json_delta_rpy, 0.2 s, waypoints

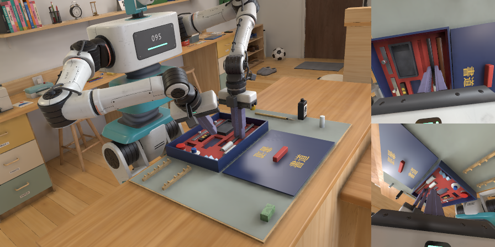R 452 -113 134, -11 60 -79, -86 -46 -24, 0. L 433 62 33, 0 -1 -100, 100 0 0, 11. Base. Camera 1000 -792 554, -64 66 -41, 75 65 -14

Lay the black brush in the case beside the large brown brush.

{"right": {"position": {"x": 0.1, "y": 0.0, "z": 0.0}}, "left": {"position": {"x": 0.1, "y": 0.1, "z": -0.4}, "rotation": {"roll": 0.3, "pitch": 0.0, "yaw": 0.0}, "grip": 0.20}, "base": {"forward": 0.0, "left": -0.1, "turn_left": 0.0}}
